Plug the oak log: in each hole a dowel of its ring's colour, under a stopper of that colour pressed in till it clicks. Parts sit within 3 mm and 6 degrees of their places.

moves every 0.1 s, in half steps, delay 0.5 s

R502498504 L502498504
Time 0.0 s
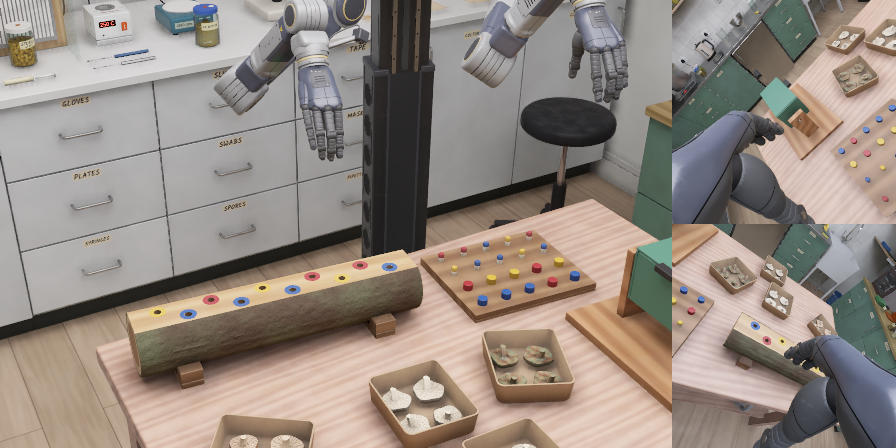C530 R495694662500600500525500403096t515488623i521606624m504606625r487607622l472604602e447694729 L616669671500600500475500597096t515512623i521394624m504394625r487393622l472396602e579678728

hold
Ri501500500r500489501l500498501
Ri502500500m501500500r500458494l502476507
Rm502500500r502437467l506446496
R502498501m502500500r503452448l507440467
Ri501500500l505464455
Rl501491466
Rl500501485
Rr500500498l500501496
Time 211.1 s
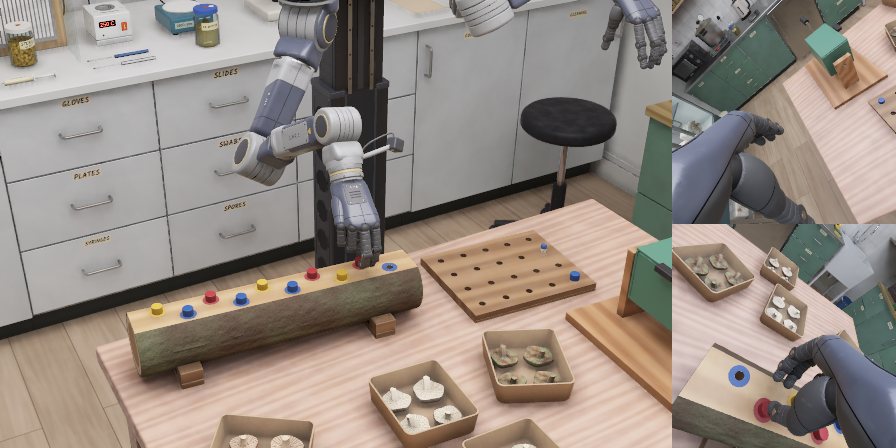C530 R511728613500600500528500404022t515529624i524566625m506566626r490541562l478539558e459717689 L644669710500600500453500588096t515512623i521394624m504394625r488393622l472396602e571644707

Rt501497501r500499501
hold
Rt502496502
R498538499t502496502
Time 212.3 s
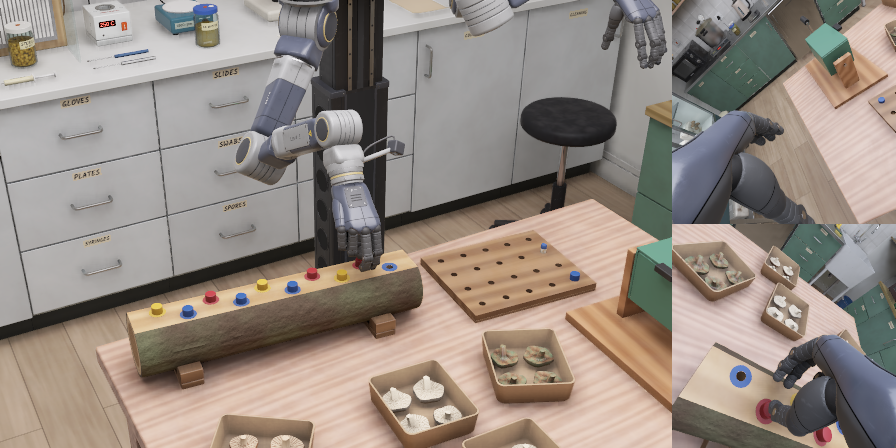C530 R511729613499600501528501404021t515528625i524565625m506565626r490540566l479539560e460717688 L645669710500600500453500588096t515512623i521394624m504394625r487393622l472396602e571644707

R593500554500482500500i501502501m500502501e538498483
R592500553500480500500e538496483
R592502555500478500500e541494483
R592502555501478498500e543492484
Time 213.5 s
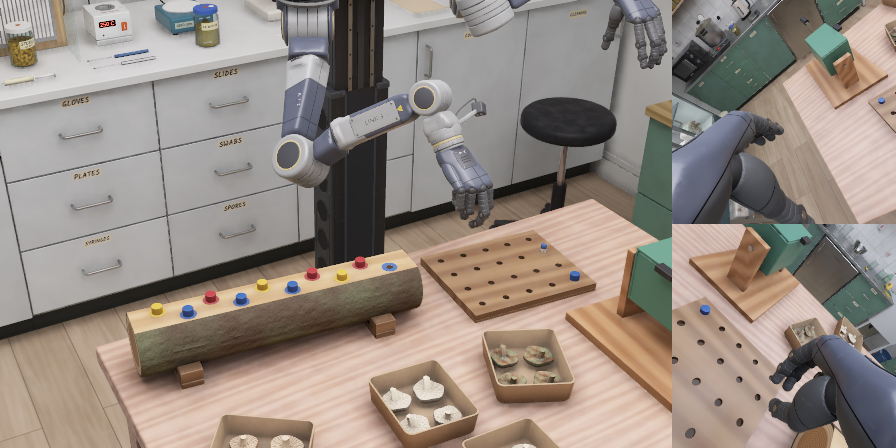C530 R567725644500600500562500422015t515532625i524562626m506562625r490540566l478539559e483712677 L644669710500600500453500588096t515512623i521394624m504394625r487393622l472396602e571644707

R580544548500488500500
R565554538500492500500
R546562529500494497500
R523556517
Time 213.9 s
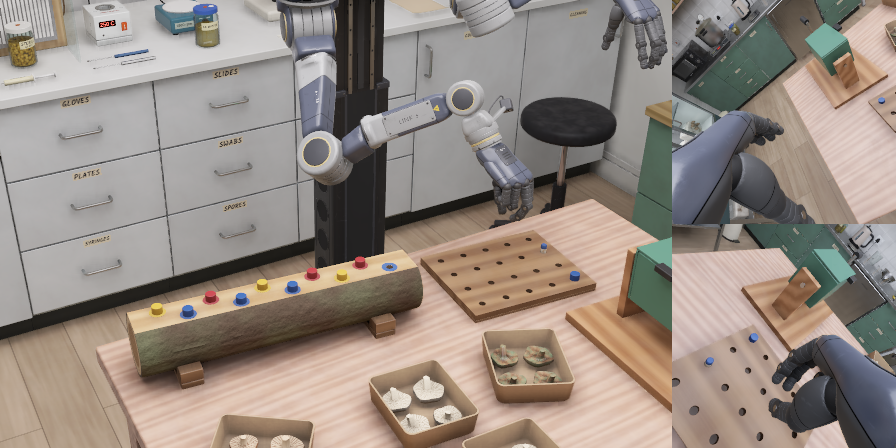C530 R587729656499600500574500433015t515532625i524562626m506562625r490540566l478539559e496709676 L645669710500600500453500588096t515512623i521394624m504394625r487393622l472396602e571644707

R505540507
R499520502
hold
hold
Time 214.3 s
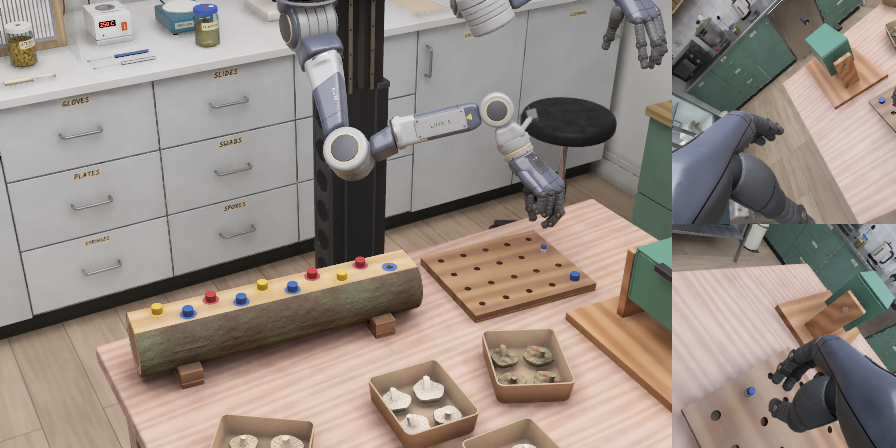C530 R602741665499600500579501439015t515532625i524562626m506562625r490540566l478539559e505710680 L645669710500600500453500588096t515512623i521394624m504394625r487393622l472396602e571644707

hold
R499498502
hold
R497498500
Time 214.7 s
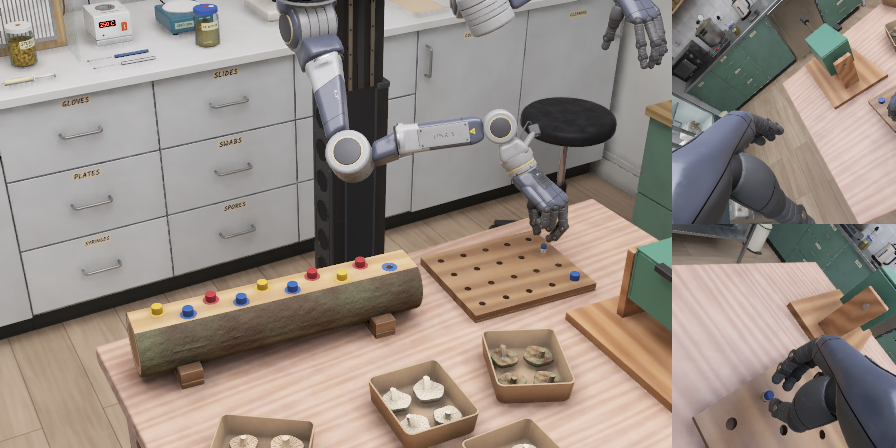C530 R603747665500600500579500439015t515532625i524562626m506562625r490540566l478539559e505712682 L645669710500600500453500588096t515512623i521394624m504394625r487393622l472396602e571644707

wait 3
R499516502e498498499
R499534502t500505500i500494500m500495500
R497534503t500506500i500493500
R497526503t500506500i499493500m500494500
R497514500t500505500i499493499m500494500
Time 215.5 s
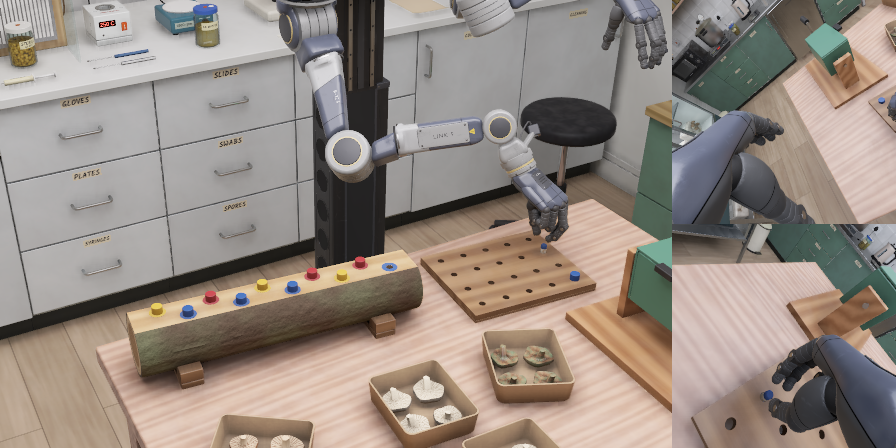C530 R603747665500600500579500439015t515532625i524562626m506562625r490540566l478539559e505712682 L645669710500600500453500588096t515512623i521394624m504394625r487393622l472396602e571644708

R499504502t501503499i499497499m500499499
Rt501508497i499496498m500498498r500500498l501500498
Ri499496498r500500497
Rr500500497l501500497
